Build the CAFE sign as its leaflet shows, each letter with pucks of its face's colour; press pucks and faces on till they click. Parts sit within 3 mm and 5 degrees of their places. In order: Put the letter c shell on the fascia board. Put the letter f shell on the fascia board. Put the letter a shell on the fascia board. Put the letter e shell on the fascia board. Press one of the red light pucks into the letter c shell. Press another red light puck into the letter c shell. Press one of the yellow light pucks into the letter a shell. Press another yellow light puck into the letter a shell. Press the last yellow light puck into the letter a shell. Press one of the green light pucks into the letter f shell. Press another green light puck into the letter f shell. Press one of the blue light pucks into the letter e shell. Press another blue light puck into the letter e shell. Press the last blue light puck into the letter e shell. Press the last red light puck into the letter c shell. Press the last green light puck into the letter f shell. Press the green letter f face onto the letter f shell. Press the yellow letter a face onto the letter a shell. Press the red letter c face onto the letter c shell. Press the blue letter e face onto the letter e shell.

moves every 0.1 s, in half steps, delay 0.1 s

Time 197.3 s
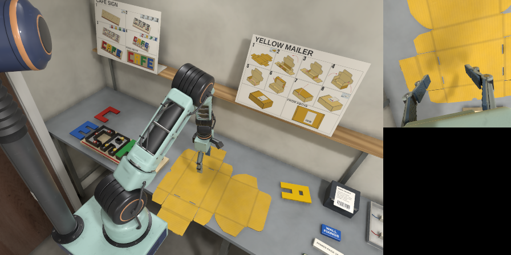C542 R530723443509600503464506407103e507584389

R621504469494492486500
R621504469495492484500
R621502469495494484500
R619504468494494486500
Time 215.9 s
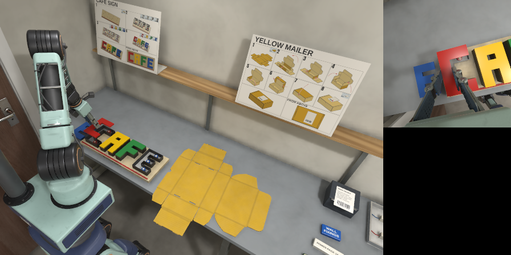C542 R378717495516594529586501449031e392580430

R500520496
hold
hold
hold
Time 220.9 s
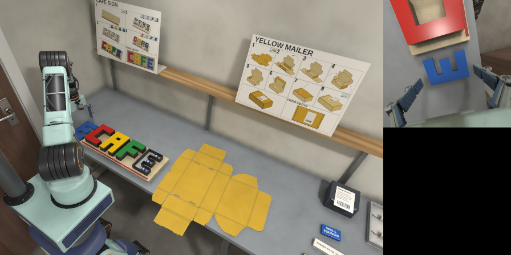C542 R355730509500600500449500414137e384605447

R500538500
R501530498
R500520500
R500510500
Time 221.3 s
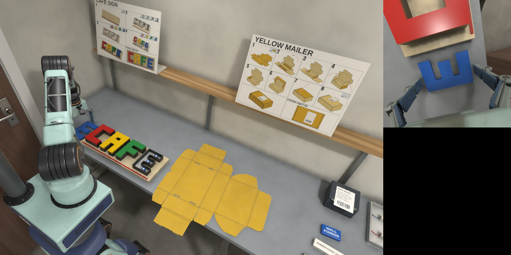C542 R355738509501600500449500414137e383610449

R500506500
hold
hold
R500500500500500500482
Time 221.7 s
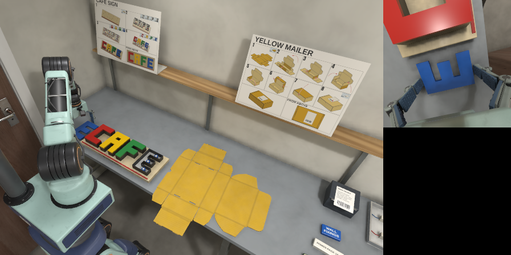C542 R355740509501600500449500414138e383611450

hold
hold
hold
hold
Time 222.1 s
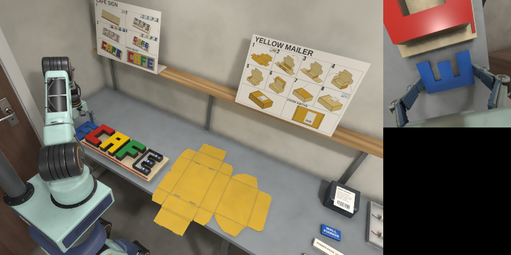C542 R355739509501600500449500414131e383611450

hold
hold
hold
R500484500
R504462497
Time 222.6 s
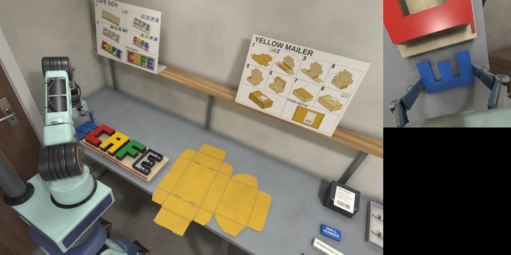C542 R356739509501600500449500414131e383611450

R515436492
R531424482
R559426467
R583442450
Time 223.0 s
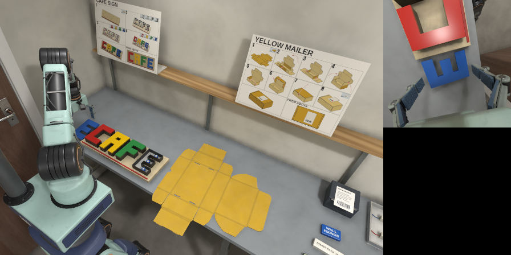C542 R360725506500600501449501414132e387601445

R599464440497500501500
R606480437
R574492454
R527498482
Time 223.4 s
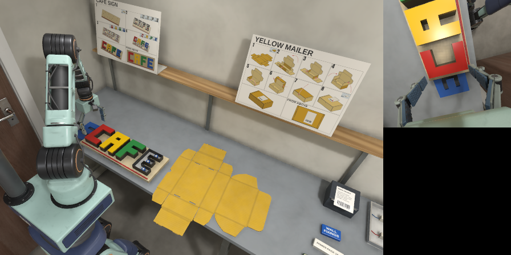C542 R382718493500600501449501414119e399585437

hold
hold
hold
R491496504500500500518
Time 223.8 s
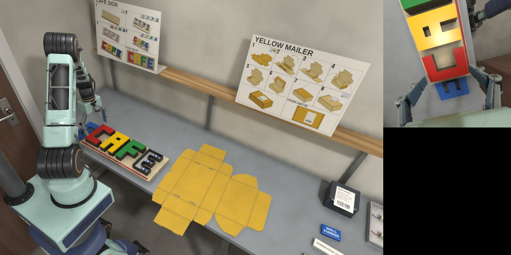C542 R383718493500600500449500414119e401584436

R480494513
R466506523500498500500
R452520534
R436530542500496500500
